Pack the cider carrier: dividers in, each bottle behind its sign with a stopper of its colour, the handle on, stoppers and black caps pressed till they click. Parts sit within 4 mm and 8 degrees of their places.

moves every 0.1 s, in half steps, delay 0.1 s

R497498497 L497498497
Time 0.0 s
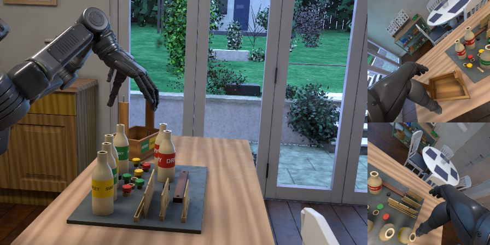C514 R466551505500600500599500488096t515488623i521606624m504606625r487607622l472604602e403543452 L441553637500600500401500512096t515512623i521394624m504394625r487393622l472396602e369555675

R496492499 L496492499
R494480499e492474500 L494480499500500498500e502490500
R494464500500500498500e482454500 L494464499e502478499
R492450498e479444503 L494454499e507468498
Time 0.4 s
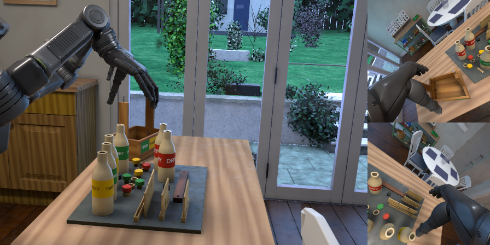C514 R466548505500600500599500488096t515488623i521606624m504606625r487607622l472604602e402541452 L440550637500600500401500512096t515512623i521394624m504394625r487393622l472396602e369554675

R495448497e482442508 L494446499e512464495
R499452498e484446508 L497452497e505462495
R500462498e486456507 L499462498e498464500
R498466500e488458505 L500464498e498466500
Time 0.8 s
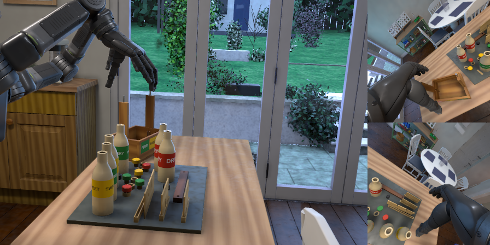C514 R465538505501600500599499488096t515488623i521606624m504606625r487607622l472604602e398528453 L440540637501600500401501512096t515512623i521394624m504394625r487393622l472396602e371546674

R499456498e486450507 L499454498e500460498
R497456497e486450507 L497454497e499458498
R497464497e488458505 L497462497e499466498
R499470498e493466504 L499470498e500474498
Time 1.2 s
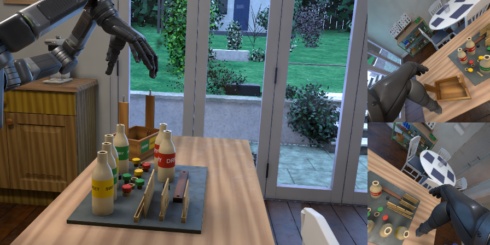C514 R465529505500600500599500488096t515488623i521606624m504606625r487607622l472604602e395518454 L440531637500600500401500512096t515512623i521394624m504394625r487393622l472396602e370538673

R500464498e492458506 L500462498e503468497
R500454498e490450508 L500454498e501460496
R499460498e490454506 L499458498e500462498
R499462498e492456506 L499460498e503466497
